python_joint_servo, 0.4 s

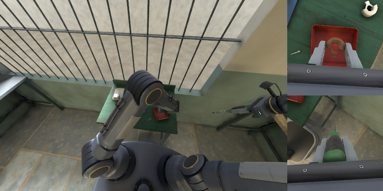R joints 41 0 1 97 11 68 -87, 368 -434 1093, 32 28 -90, 65 -76 0, 29. L joints -51 61 -9 97 -51 37 108, 447 -81 857, 39 15 -91, 35 -94 0, 39. Torso joints 528. Base. Head 9 52. Camera 46 9 1535, 61 10 -79, 15 -99 0
right.servo_j([0.720, -0.008, 0.013, 1.686, 0.187, 1.182, -1.514])
right.gripper.move(0.029)
left.servo_j([-0.890, 1.073, -0.164, 1.687, -0.892, 0.651, 1.886])
left.gripper.move(0.039)
torso.move(0.528)
base.move(0.000, 0.000, 0.000)
head.move(0.155, 0.907)

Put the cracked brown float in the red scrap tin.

right.servo_j([0.721, -0.008, 0.012, 1.687, 0.188, 1.182, -1.514])
right.gripper.move(0.019)
left.servo_j([-0.917, 1.217, -0.229, 1.673, -0.947, 0.535, 2.002])
left.gripper.move(0.052)
